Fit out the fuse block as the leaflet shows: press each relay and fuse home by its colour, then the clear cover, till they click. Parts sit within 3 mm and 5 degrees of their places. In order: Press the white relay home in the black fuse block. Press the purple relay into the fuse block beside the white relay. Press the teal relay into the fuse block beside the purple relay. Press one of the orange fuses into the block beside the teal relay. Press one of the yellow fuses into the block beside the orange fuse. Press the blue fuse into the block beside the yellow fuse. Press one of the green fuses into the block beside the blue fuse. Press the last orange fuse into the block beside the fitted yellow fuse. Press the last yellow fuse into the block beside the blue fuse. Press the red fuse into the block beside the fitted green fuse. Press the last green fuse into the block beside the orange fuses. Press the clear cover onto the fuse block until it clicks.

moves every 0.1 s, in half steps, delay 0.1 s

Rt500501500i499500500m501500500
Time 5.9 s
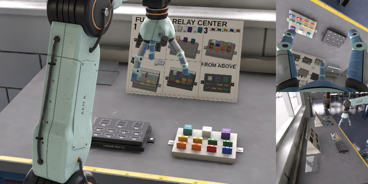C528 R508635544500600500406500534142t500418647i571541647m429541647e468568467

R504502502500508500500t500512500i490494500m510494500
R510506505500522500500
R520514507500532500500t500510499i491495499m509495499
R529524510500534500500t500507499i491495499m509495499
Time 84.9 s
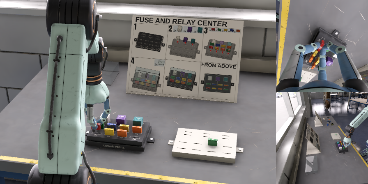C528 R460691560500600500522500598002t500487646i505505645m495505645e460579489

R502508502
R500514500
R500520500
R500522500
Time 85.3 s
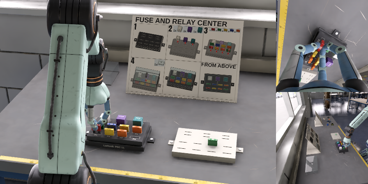C528 R460692561500600500522500598002t500487646i505505645m495505645e460580490

R500524500
R500524498t500523486
R500524498
R500518498
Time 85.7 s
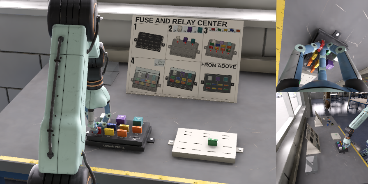C528 R460695561500600500522500598002t500487645i505505645m495505645e461581491

hold
R500518500
hold
R500516498t500518490i480486484m520486483
R500510498t500506497i493495495m508495495
R500502500t500499500i501500500m499500500
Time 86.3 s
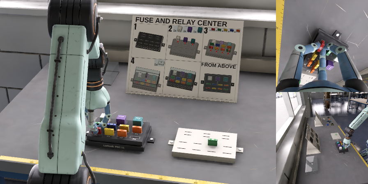C528 R460695561500600501522500598002t500487645i505506645m495506645e461581492

R500500500t500497500i502501500m498501500
R500500500t500495500i504502500m496502500
Rt500493500i508503500m491503500
R500498500t500494501i509503501m490503501
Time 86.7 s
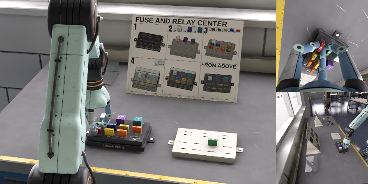C528 R460695561500600500522500598008t500484645i507507645m493507646e460581491

R500496500t500499501m491502501
R500494500i504501501m492502501
R500484500i502500501m494502501
R504470498m498501501
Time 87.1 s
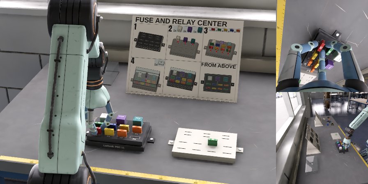C528 R460694561500600500522500598023t500480646i516510646m483510646e460580491

R530460496m501500500
R563458492
R589472486m502499500
R605488483
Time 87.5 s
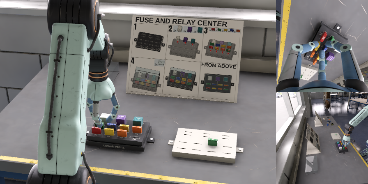C528 R467687560500600500522500598025t500480646i517510647m481511647e463577487

R609496483
R609500483
R611500483
R613500483
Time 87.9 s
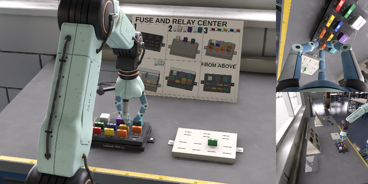C528 R490685556499600500522500598024t500480646i517510647m483510647e470577485

R609500483
R609502483
R609502483
R609502483
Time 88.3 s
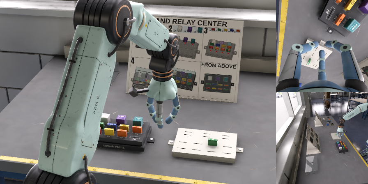C528 R514685552499600500522500598024t500480646i517510647m483510647e479580486

R607502483
R607506483
R599520484
R583534487
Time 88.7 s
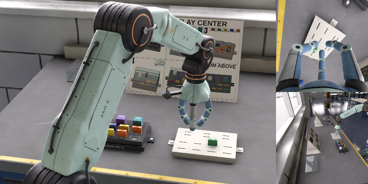C528 R538686549499600500522500598024t500480646i517510647m483510647e490586487

R551546493
R520552497
R504540500
R500526500
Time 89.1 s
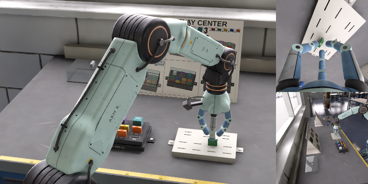C528 R550695547499600500522500598024t500480646i517510647m483510647e498593490

R500512500
hold
hold
Rt500504500i496497500m505497500
hold
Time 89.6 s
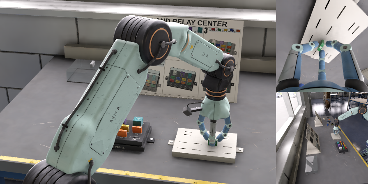C528 R550698547500600500522500598024t500480646i517510647m483510647e498595491

Rt500504500i496497500m505497500
Rt500505500i495498500m505497500
Rt500501500i495498500m505497500
Rt500499500i495497500m506497499
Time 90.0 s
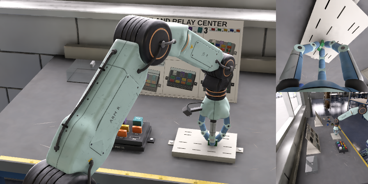C528 R550698547500600500522500598014t500484647i513508647m488507647e498595491

Ri495496500m501499499
Ri495496499
Ri494496499
Rt500511495i488493492m513492493
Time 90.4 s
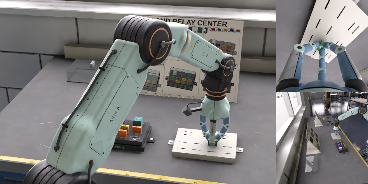C528 R550698547500600500522500598010t500483647i508505648m490506647e498595491

Rt500520490i479487483m524486484
Rt500526484i472483473m530482474
R500494500t500525485i473483475m528483476
R500480500
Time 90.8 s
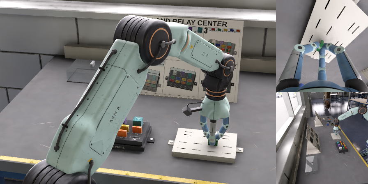C528 R550698547500600500522500598002t500485646i505504646m494504645e498595491

R496456500
R488430501
R464428506
R429444510
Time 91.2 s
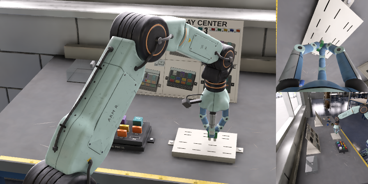C528 R549689547500600500522500598002t500485646i504504645m494504645e495591489

R405466512
R395486511
R391496511
R393498513
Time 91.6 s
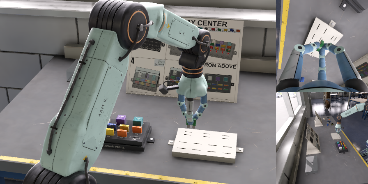C528 R530681549500600500522500598002t500485646i504504645m494504645e484582485

R391500513
R391502513
R395506513
R405514512
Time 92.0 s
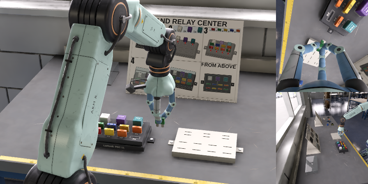C528 R507681552501600500522500598002t500485646i504504645m494504645e475577482

R427526507
R460538504
R484540503
R496532502
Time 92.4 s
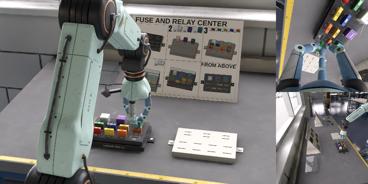C528 R491686554501600500522500598002t500485646i504504645m494504645e470577484

R498518500
hold
hold
R502500500
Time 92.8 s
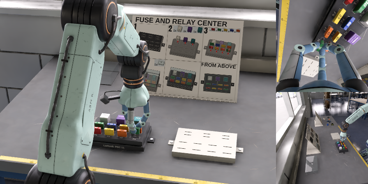C528 R490691554500600500522500598002t500485646i504504645m494504645e470578486

hold
hold
R500504502498500500500
R498510504496500502500
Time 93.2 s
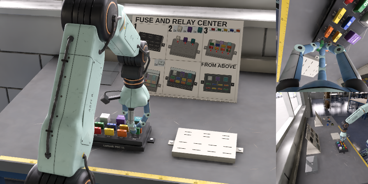C528 R491691554500600500522500598002t500485646i504504645m494504645e471578486

R498516504
R500520502
R500522498
R500524498
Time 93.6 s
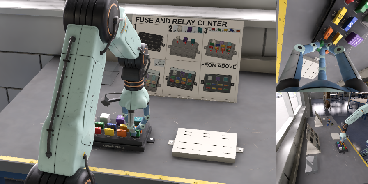C528 R490694554499600498522502598002t500486646i504504645m494504645e471580488

R500524498
R500524500
hold
hold
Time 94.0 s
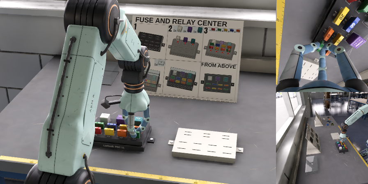C528 R490695554499600499522502598002t500486645i504504645m495504645e471581489

R500510500t500518490i479487483m521487483
R500502498t500506497i492495495m508495495
R500502500t500499500i501500500m499500500
R500502500t500497500i502501500m497501500
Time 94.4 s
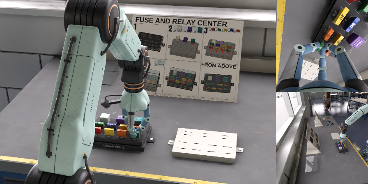C528 R490695554499600498522502598004t500485646i505505646m494505645e471581489

R500500500t500496500i504502500m496502500
Rt500490500i512506500m489505500
R500498500t500490501i515506500m488506501
R500496500t500497501i514506501
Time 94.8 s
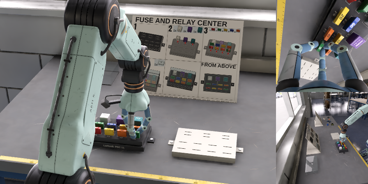C528 R490695554499600498522502598018t500477646i511507645m487508645e471580489

R500488500i512506502m495502501
R500476502t500503500
R500456502i505504501
R500442500i499500500
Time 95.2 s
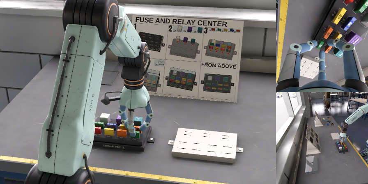C528 R490691554499600498522502598033t500477647i524513647m480511647e471579487

R500450498i496498500
R500466500
R500484500
Ri498499500
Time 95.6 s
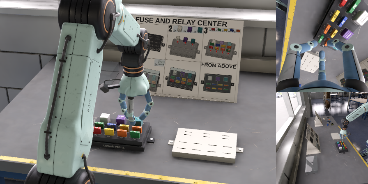C528 R490682554499600498522502598031t500477646i521512647m480511647e470576483

Ri499500500
hold
hold
B506504500
B516510500
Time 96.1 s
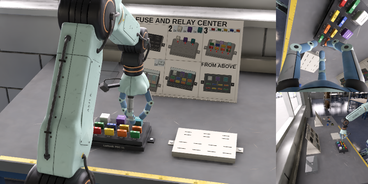C528 R490681554499600498522502598030t500477646i520512647m480511647e470576483

B528517500
B538523501
B546528501
B551531501
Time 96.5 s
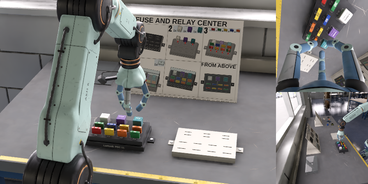C528 R487681569499600498522502598030t500477646i520512647m480511647e467576495

B553533501
B552533501
B549530500
B544527500
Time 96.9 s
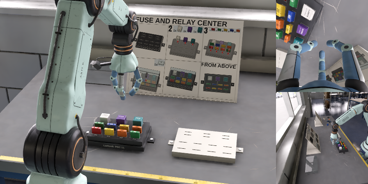C528 R481681596499600498521502598030t500477646i520512647m480511647e461576521

B536522500
B526516501
R500498498 B515509501
hold
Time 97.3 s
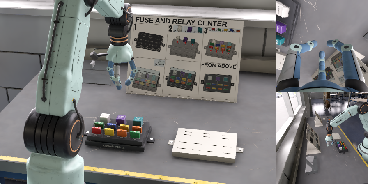C528 R477682613499600498521502598030t500477646i520512647m480511647e457576540

hold
hold
hold
hold
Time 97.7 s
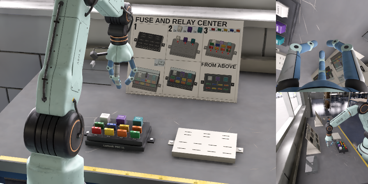C528 R478681612499600498521502598030t500477646i520512647m480511647e457576541

hold
hold
R488500505
R473500512
R451500521502500500500
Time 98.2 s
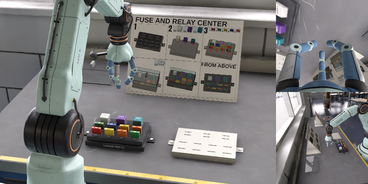C528 R477681613499600498521502598030t500477646i520512647m480511647e457576541

R430500528506500500500
R416500537506500500500
R411500543506500500500
R411500553506500500500
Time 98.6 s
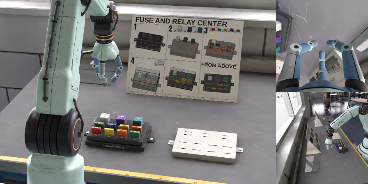C528 R463681619500600501521499598030t500477646i520512647m480511647e453577543

R418500561506500500500
R433502574508500500500
R449502585508500500500
R468500594508500500500
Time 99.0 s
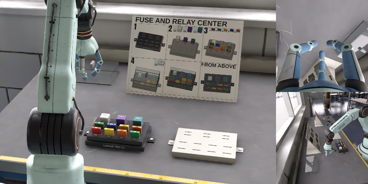C528 R445681633500600506521495598030t500477646i520512647m480511647e447582551

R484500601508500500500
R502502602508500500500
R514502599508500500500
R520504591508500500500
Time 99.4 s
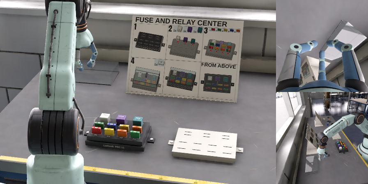C528 R440681654500599510522490597030t500477646i520512647m480511647e444594564

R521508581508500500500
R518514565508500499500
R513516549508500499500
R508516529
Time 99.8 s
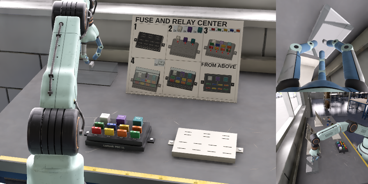C528 R444683671500599514522486597030t500477646i520512647m480511647e445612576

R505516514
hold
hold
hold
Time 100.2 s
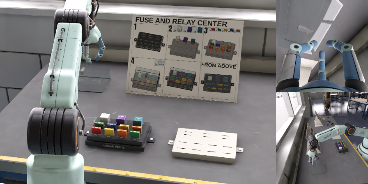C528 R445686676500599516522484596030t500477646i520512647m480511647e445618579

hold
R493500488492498500500
R482502469484498501500
R469504446482498501500
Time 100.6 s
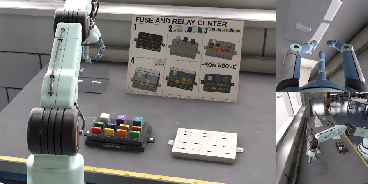C528 R445686675500599514521486597030t500477646i520512647m480511647e445618579

R464506430482498501500
R470514436486500499500
R479524457490500499500
R489526479
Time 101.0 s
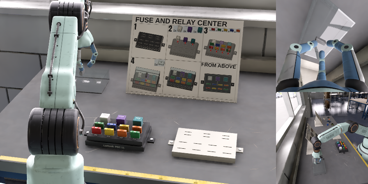C528 R438688661500600503520497598030t500477646i520512647m480511647e442609575

R497522492
R500512498498500500500
hold
hold
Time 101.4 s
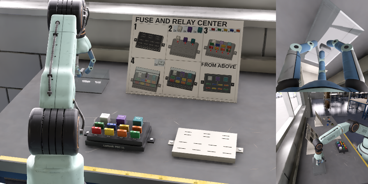C528 R437692658500600500520500598030t500477646i520512647m480511647e442609574

hold
Rt500505500i495497500m504498500
R500500502
Rt500505500i495497500m504498500
Rt500505500i495497500m504497500
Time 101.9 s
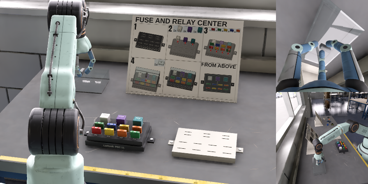C528 R437692659500600500520500598023t500481646i517510647m482510647e442609575

Rt500505500i495497500m504497500
Rt500505500i495497500m505497500
Rt500505500i499499499m505498500
Rt500501500i498499499m501500500
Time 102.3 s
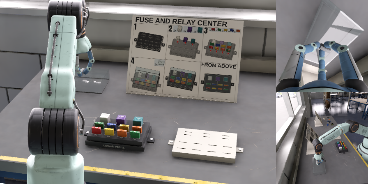C528 R437692659500600500520500598013t500486647i513507648m487507647e442609575

Rt500509495i486492492m512493493
Rt500516490i477487485m521488485
R500492500t500518489i476486483m522487484
R500478500i477487484
R500458500t500515492
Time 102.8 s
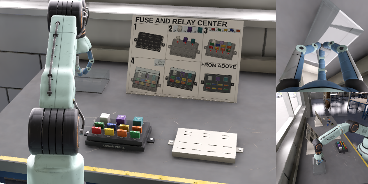C528 R437692659500600500520500598008t500489645i511506646m489506646e442609574

R500434498m521489486
R507424478t500517490i475486482m524487483
R521434449t500520488i473485479m527486480
R533452424t500522486i470483476m529485477
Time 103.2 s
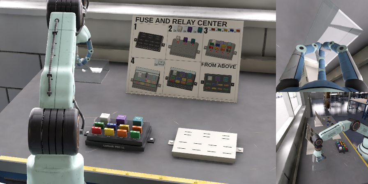C528 R437679657500600500520500598008t500489646i511506646m489506646e442604571

R538474410500500500500
R538490404502502500500
R538498404
R538498404
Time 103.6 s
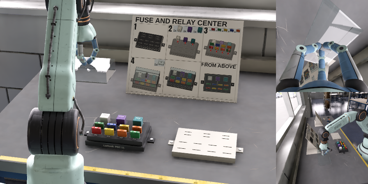C528 R445673639500600502520498598007t500489645i510506646m489506646e447585555

R538498404500500500500
R538498406
R538498406500500498500
R538498404500500498500
